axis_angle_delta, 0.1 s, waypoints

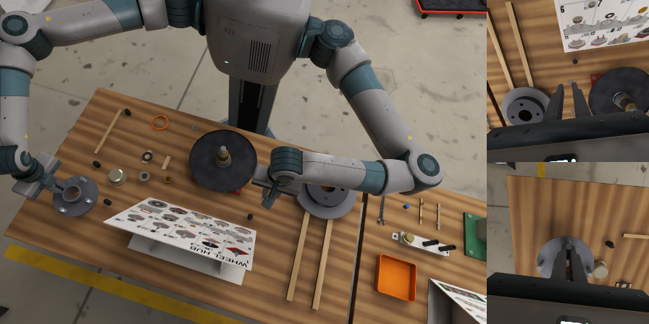R 672 -468 115, 0 -3 -100, -100 7 0, 7. L 505 197 203, 0 0 -100, 0 -100 0, 20. Base. Camera 781 140 1044, -39 -6 -92, -29 96 6

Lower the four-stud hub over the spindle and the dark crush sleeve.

right position: -3.9 6.0 3.1; rotation: 0.99 -0.11 0.05 1.6; gripper: 0.0
left position: 0.0 0.1 0.0; rotation: 0.84 -0.45 0.31 0.5
base: 0.0 0.1 0.0
